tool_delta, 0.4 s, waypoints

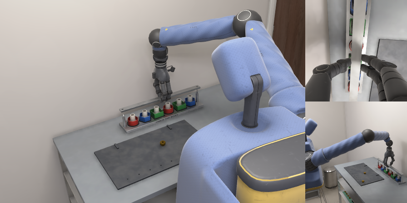R 1 896 1599, -1 100 0, 48 0 -88, 22, tips 0 -24 176, 15 21 178, -15 21 178. Base. Camera 1822, -3 50 87, 100 6 0

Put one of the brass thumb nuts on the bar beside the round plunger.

R501499506501501499485t500519493i500485495m500485494 B500500500
